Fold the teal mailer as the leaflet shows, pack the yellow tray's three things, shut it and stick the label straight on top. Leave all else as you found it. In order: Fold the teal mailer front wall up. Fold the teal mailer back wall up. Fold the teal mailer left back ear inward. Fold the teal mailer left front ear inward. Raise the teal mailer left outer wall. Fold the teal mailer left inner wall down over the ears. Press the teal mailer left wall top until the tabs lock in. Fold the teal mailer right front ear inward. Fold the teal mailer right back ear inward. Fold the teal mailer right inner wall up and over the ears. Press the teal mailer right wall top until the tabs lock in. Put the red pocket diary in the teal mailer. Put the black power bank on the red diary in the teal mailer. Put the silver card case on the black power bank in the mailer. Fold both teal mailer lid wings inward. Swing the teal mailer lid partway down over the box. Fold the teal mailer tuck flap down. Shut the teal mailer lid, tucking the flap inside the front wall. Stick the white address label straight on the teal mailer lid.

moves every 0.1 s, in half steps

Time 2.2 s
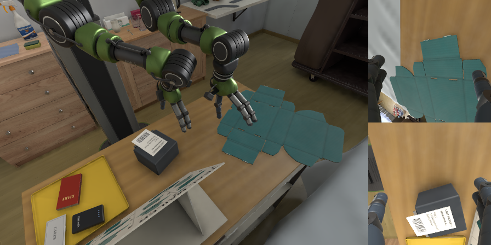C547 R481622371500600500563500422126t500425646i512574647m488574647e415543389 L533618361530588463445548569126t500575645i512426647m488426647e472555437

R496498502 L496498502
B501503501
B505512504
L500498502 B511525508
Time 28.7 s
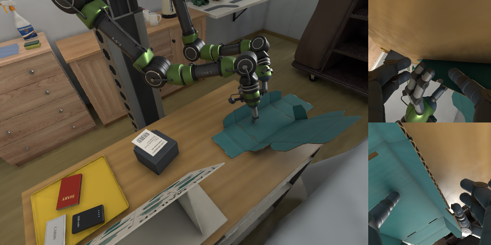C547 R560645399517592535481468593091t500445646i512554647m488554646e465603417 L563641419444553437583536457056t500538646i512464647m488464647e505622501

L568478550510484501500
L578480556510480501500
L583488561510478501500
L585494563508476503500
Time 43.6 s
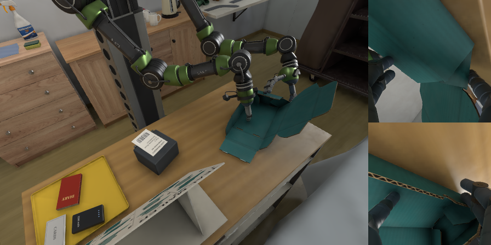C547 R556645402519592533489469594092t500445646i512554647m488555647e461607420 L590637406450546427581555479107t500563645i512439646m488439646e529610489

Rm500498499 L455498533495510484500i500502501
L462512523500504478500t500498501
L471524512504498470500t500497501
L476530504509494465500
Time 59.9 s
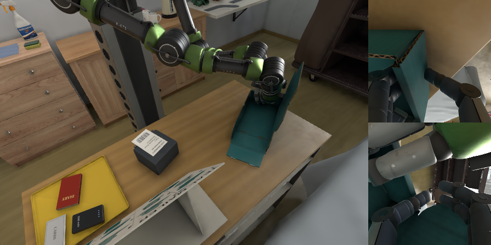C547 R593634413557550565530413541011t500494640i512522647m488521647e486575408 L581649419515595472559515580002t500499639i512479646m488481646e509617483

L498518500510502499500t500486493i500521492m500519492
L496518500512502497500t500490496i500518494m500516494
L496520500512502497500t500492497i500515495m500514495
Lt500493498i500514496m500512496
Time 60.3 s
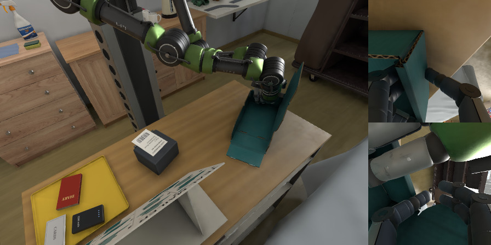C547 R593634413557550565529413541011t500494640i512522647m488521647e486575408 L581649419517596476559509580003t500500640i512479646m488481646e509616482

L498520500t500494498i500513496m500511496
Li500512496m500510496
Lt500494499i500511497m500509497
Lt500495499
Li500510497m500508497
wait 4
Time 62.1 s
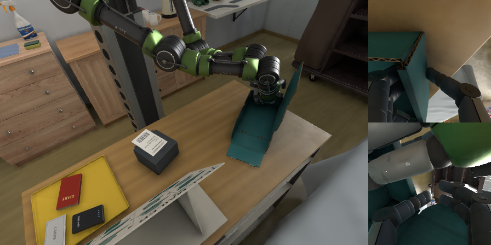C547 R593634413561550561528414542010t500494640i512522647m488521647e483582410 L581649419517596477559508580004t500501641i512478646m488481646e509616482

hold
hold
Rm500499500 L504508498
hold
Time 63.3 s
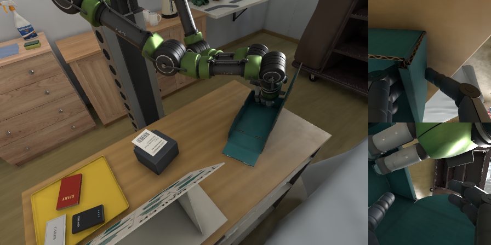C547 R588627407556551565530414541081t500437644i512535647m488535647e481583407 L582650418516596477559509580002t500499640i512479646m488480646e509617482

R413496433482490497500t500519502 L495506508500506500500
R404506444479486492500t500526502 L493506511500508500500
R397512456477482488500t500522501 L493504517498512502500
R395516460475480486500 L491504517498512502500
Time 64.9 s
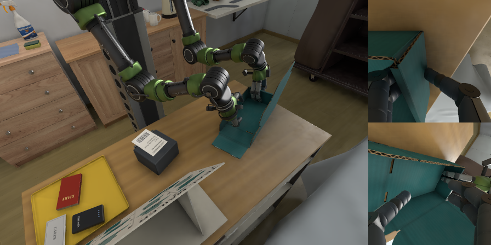C547 R544633385550564559498433574056t500462645i512536647m488536647e447612408 L579650424509595471571514569002t500499640i512478646m488481646e505619489

R424520446485480491500 L498512502
R416520441483478489500 L498516502
R416520447485478489500 L498518502
R417518463489482491500 L498520502
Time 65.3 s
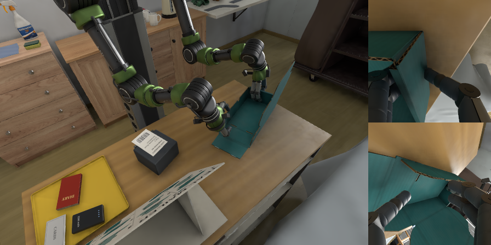C547 R530636375547566559485440579056t500462645i512536647m488536647e439616408 L579650424509595470571515569002t500499640i512478646m488481646e505619489

R416516493497490492500
R418512522502496494500 L498520502t500482488
R430510547508500497500
R449508560508500497500
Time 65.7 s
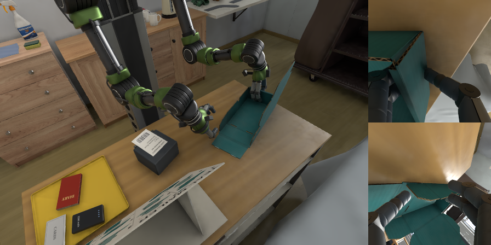C547 R518638377547564561481440578056t500462645i512536647m488536647e429620413 L579650424509595470571515569002t500499639i512478646m488481646e505619489

R486506573
R520504574504500498500
R545504540502498498500
R556504498500496496500
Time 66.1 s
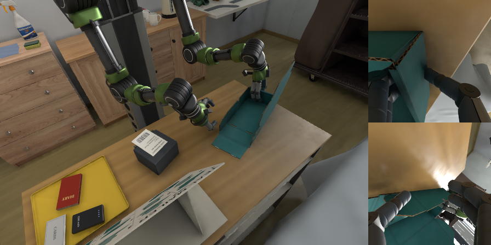C547 R520639388548562563480438576056t500462645i512536647m488536647e425622418 L579650424509595470571515569002t500499639i512478646m488481646e505619489

R565502465499494492500
R574500456499492488500
R582500474499492484500
R586500501499492482500
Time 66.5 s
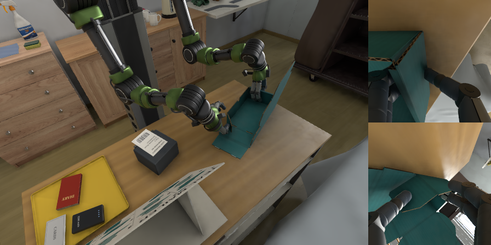C547 R532639383549558565472440575055t500463645i512536647m488536647e433619412 L579650424509595470571515569002t500499639i512478646m488481646e505619489

R579500536499492482500
R563502563499492482500
R536504583500490480500
R507506587500490478500
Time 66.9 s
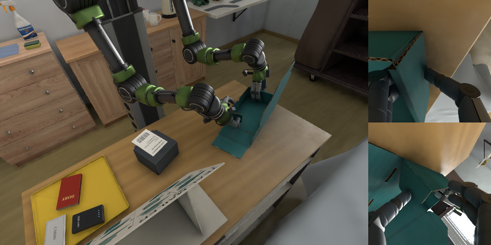C547 R541639393551553567462444574056t500463645i512536647m488536647e436618413 L579650424509595470571515569002t500499639i512478646m488481646e505619489

R495506566499492482500
R493502532
R502496480500502504500
R507494436503508516500
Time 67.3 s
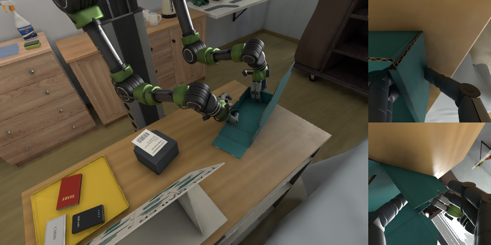C547 R541639396552551568458446573056t500462645i512536647m488536647e432620417 L579650424509595470571515569002t500499639i512478646m488481646e505619489

R507492406500510520500
R504492394499508518500
R494496393491502509500
R484500392486496503500
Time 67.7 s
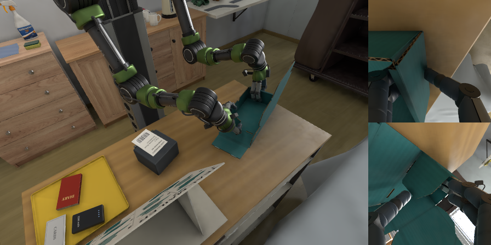C547 R541639379550557565466444575056t500462645i512536647m488536647e440615408 L579650424509595470571515569002t500499639i512478645m488481646e505619489

R478504394482490497500
R478506400483488493500
R483504430487490493500
R491502463
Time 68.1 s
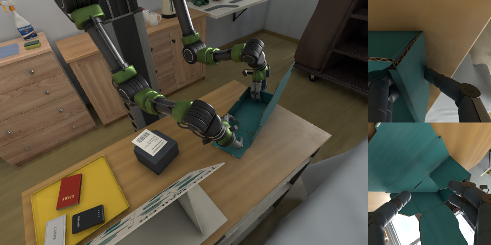C547 R537640364548561563459452577056t500462645i512536647m488536647e441612401 L579650424509595470571515569002t500499639i512478645m488481646e505619489

hold
R500500498
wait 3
R502500502
R504500502
hold
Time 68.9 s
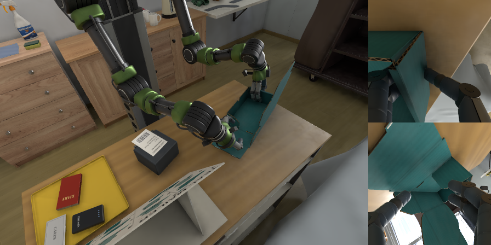C547 R537640363548561563459453578056t500462645i512536647m488536647e441612400 L579650424509595470571515569002t500499639i512478645m488481646e505619489

hold
R502500500
hold
hold
R516504475494494498500
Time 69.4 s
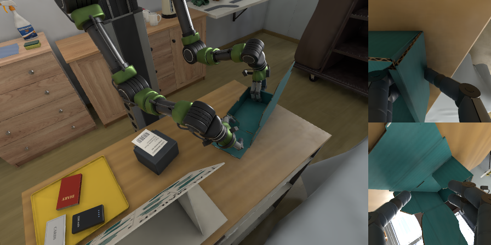C547 R538640363548561563459453578056t500462645i512536647m488536647e442612400 L579650424509595470571515569002t500499639i512478645m488481646e505619489

R534506451489490493500
R555508438483486491500
R566508449483486489500
R573506488487490491500
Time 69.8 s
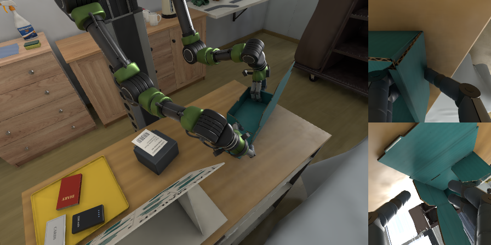C547 R545641355547563562451460578056t500462645i512536647m488536647e448606394 L579650424509595470571515569002t500499639i512478645m488481646e505619489

R568504525
R540502551502504502500
R505498561511512509500
R469494564519522518500
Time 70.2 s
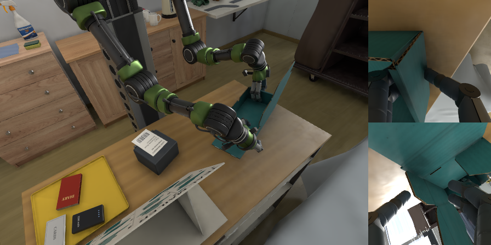C547 R552641362547563561453459578056t500463645i512536647m488536647e452604395 L579650424509595470571515569002t500499639i512478645m488481646e505619489

R451490566524528524500
R462488579526532526500
R485488591524534524500
R519492594517532517500
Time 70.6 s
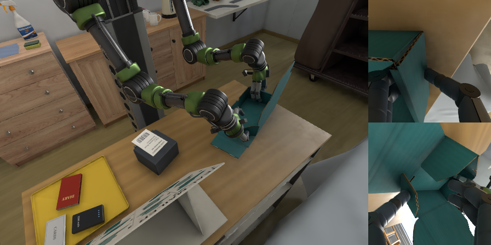C547 R547640373549562561471445578057t500461646i512536647m488536647e446611403 L579650424509595470571515568002t500499639i512478645m488480646e505619489

R545496588509528507500t500502500
R569502568504526494500
R581504544503522486500t500503500
R562504523503516486500
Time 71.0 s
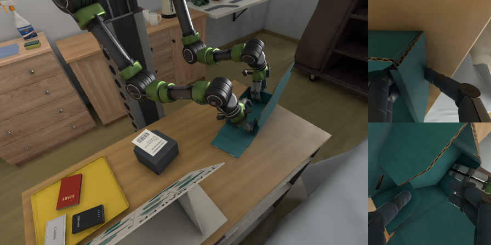C547 R558639385560558555484441580055t500463646i512536647m488536647e447613410 L579650424509595470571515568002t500499639i512478645m488480646e505619489

R531502508
R482496495500500500500
R443490485498492506500
R420480472495490510500
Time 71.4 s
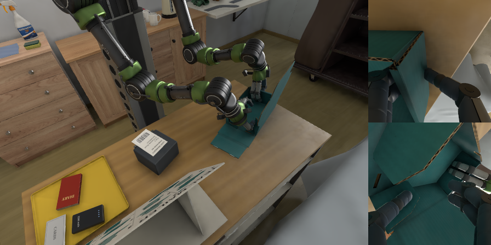C547 R555639384560558555484442580054t500464646i512536647m488536647e446613410 L579650424509595470571515568002t500499639i512478645m488480646e505619489

R415474461493492509500t500499500
R420464448491496507500
R425460436488498505500
R428464426486500503500t500499500 L498518502
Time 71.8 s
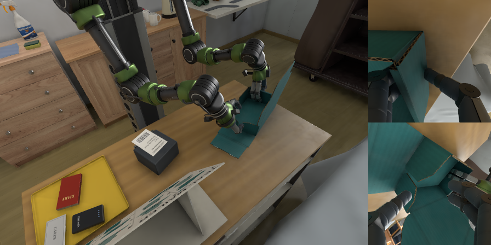C547 R541633375557564552485446583055t500464645i512536647m488536647e441615409 L579650424509595470571515568002t500499639i512478645m488480646e505619489

R430474420486500503500 L498516502
R432490416490500503500 L498514502
R435504413490502503500 L498510502
R435516411492502503500 L498506502
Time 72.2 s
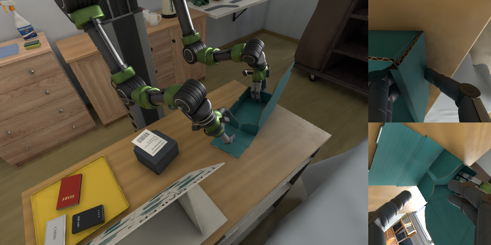C547 R530632361556568548486451586055t500463645i512536647m488536647e438615405 L579650424509595470571515568002t500499639i512478645m488480646e505619489

R435522411492502503500 L498504502
R433524410492502503500 L498500502
R437522415492504503500 L498498502
R455516438
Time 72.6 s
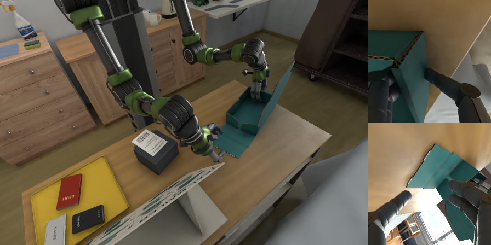C547 R521635348555570545488454588055t500463645i512536647m488536647e434615401 L579650424509595471571515569002t500499640i512479646m488481646e505619489

R474508468 L500498502
hold
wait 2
R500500502
hold
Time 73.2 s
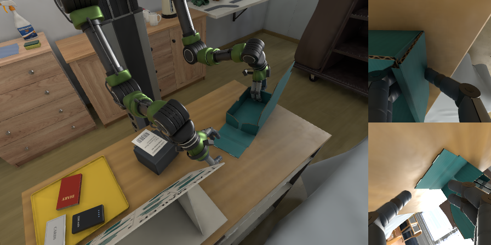C547 R518636344555571543489455589055t500463645i512536647m488536647e433615400 L579650424509595471571514569002t500499640i512479646m488481646e505619489

hold
hold
L500498504
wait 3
R500502504500498500500 L502502504485500513500
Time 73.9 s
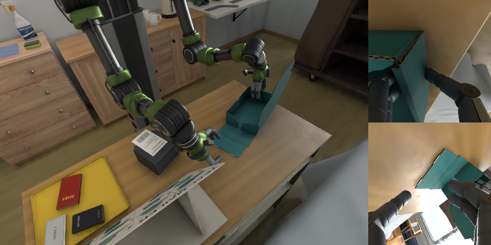C547 R518636344555571543489455589055t500463645i512536647m488536647e433615400 L579650424509595471571514568002t500499640i512479646m488481646e505619489

R500506506 L504504506468500526500
R501508508 L505506510455500537500
R501508510500498500500 L505506510449500540500
R501508510500496500500 L505506510449500542500
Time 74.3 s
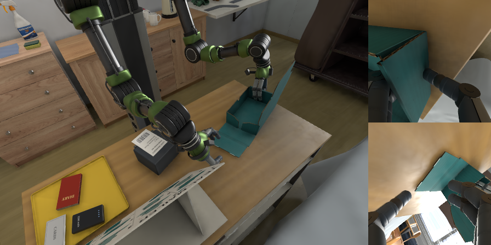C547 R518638345555571544488455588055t500463645i512536647m488536647e433615400 L580651424491585449566544561001t500498639i512479646m488480646e507620493

R501508510 L505506510449500540500
R507510513 L505506510453500536500
R518510522500498500500 L505504508459500531500
R539510537 L502502506474500520500
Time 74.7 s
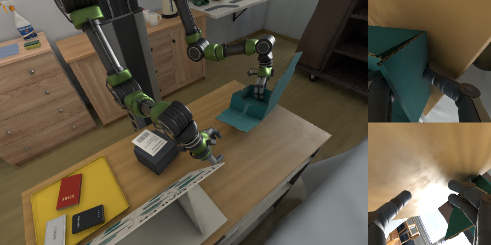C547 R520640347554571545486455588055t500463645i512536647m488536647e433615401 L580651425475566429554570547001t500498639i512479646m488480646e510620497

R556510553
R566512559 L498498502500500498500
R568514559 L498496500511500491500t500483490i500525490m500525489
R560514553 L496494498519500483500
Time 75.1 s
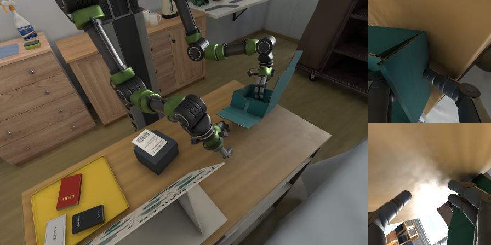C547 R531642356553572545486455588055t500463645i512536647m488536647e437615404 L581651426475566429554570547001t500498639i512479646m488480646e510620498

R551512546 L494492496528500476500
R532508531 L494490496539500467500
R517506517 L492490495545500459500
R507502509 L492488493552500456500
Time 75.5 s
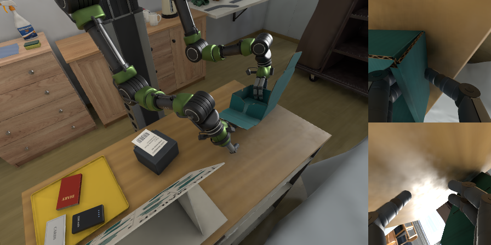C547 R536644361553572545486455588055t500463645i512536647m488536647e439615406 L580651425487581443563551558002t500499640i512479646m488481646e508620495

R504500504 L491490493554500454500t500481488m500523490
R504498504m500501500 L491490491554500452500
R504498504 L491492491554500452500t500479485i500524490m500521491
R504500506 L491494491556500450500
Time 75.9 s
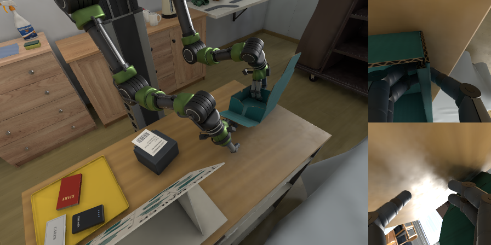C547 R537644362554571545486455588055t500463645i512536647m488536647e440615406 L580649425510595470572514568004t500502643i512480646m488483645e505620490

R504500506 L492496493556500450500t500476483i500523491m500518492
R507498509 L492496493554500452500
R511496515502504502500 L492498493550500456500i500521493m500515494
R520486528506508506500 L494498496537502467500
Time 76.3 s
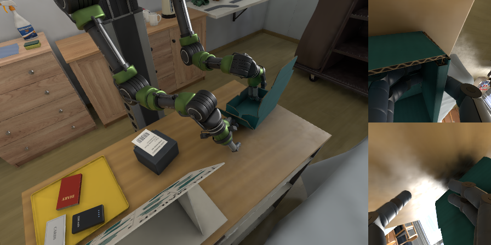C547 R539644363554571545487454588055t500463645i512536647m488535647e440615406 L579648424537593501569471566005t500505644i512481645m488484645e502619484

R527474538509514511500 L496500498526502478500
R527454542509520515500 Lt500472479
R525440542509524519500m500502500
R527440544508526523500 Lt500473480i500519494
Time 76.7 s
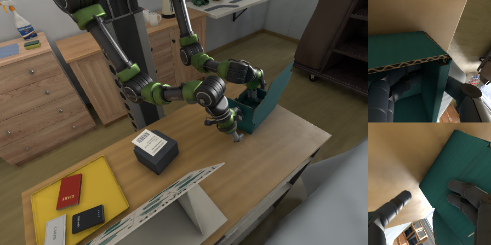C547 R543637370553574543501449586055t500463645i512536647m488535646e444613407 L579648424543590508568462563005t500505644i512481645m488484645e501618482

R530452549508528525500m500503500
R532480553506534531500 L500500502494500506500
R530506555501538534500 L500500502483500513500
R524526550495540538500m500506501 L502502504472500526500t500471478m500514494
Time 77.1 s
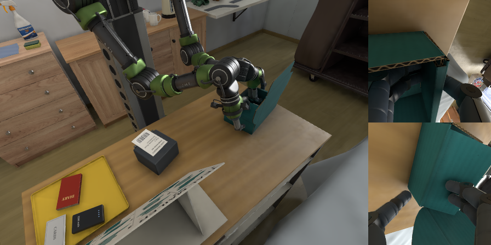C547 R548634377547581535526449582054t500463645i512532646m488536646e453609409 L579649424538592504569469565004t500504643i512481645m488484645e501618483

R517538543487540541500i500505501m500502501 L502502506463500533500
R505546533477538540500i500506501m500499500 L502502506459500539500
R496552520467534542500i500505501 L502502506457500539500m500517494
R488556505457524539500 L502502504461500533500
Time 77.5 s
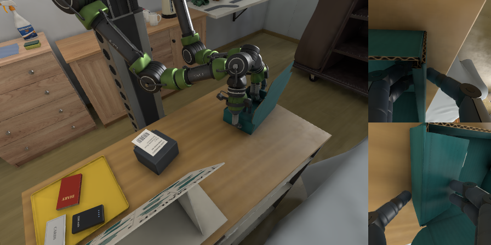C547 R549641382532593515553469579057t500463645i512538647m488537647e460606414 L579649424517597481572500569003t500501641i512480646m488481646e504619486

R481556492455516537500 L502502504468500526500t500475482i500520493m500520493
R483540489466508525500 L500500502479500516500
R487524491i500498500
R492510495492500505500 Lt500478484i500522492m500522491
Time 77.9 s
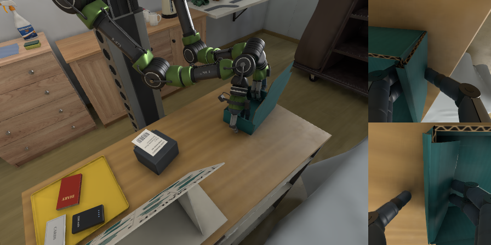C547 R547648380520598496560491580058t500463645i512539647m488536646e463604418 L579650424508595470572516568002t500499640i512479646m488480646e505619489

Ri500497500
Ri500496501
hold
Ri500496500
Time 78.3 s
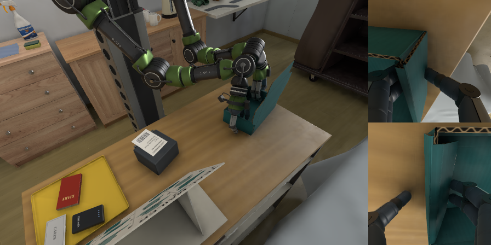C547 R546648380519598496559492580057t500463645i512537647m488536646e463605418 L579650424508595470572516568002t500499640i512479646m488480646e505619489

Ri500496500
Rt500505500i500500499m500495500
Rt500518501m500487502
Rt500518501i500484500
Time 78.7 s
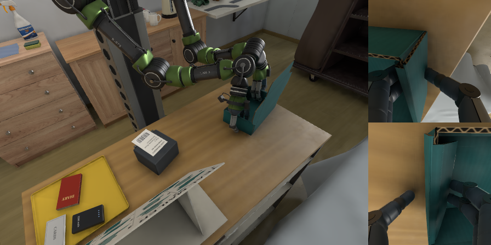C547 R546648380519598496559492580045t500473646i512537646m488532648e463605418 L579650424508595470572516568002t500499640i512479646m488480646e505619489

Rt500519500i500484501m500488502
R498498500m500486500
Ri500491500m500485499
Rt500504499i500493499m500482497
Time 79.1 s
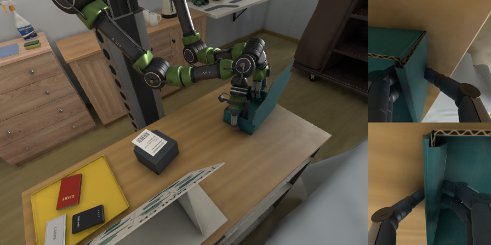C547 R546648380519598496559492580022t500485647i512526648m488522650e463605418 L579650424508595470572516568002t500499640i512479646m488480646e505619489

Rt500506498 L500498502
Rt500509497
Rt500511496i500495499
Rt500513494
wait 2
R488500505494506498500t500507497i500491497m500484494 L498498502502500498500
R479500512491510493500t500519491i500481493m500475490 L498498502504500496500
